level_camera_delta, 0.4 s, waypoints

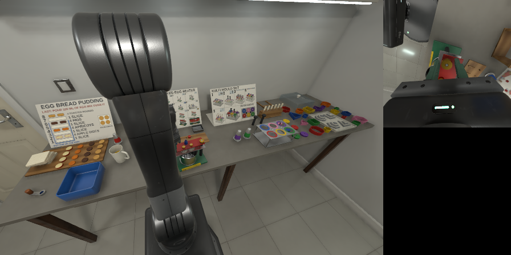R -106 534 454, 0 100 -1, -68 1 73, 37. Base. Camera 685, 0 65 76, 100 0 0

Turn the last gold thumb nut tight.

R501500499500402501481 B500500500
